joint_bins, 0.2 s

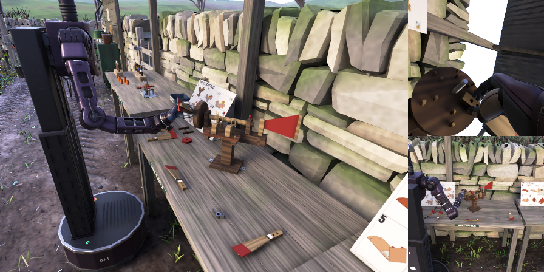R joints 0 29 -19 85 -115 -56 102, 510 -324 258, 75 -66 0, 33 38 87, 11, tips 11 26 104, 17 50 105, 5 50 105, -9 36 47, -18 35 43. Torso joints 808. Base. Camera 228 -1252 617, 31 84 -44, 94 -33 3

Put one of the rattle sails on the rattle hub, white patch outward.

128 128 128 127 128 128 128 1 128 128 128 128 128 128 128 128 128 128 128 128 128 128 128 128 128 128 128
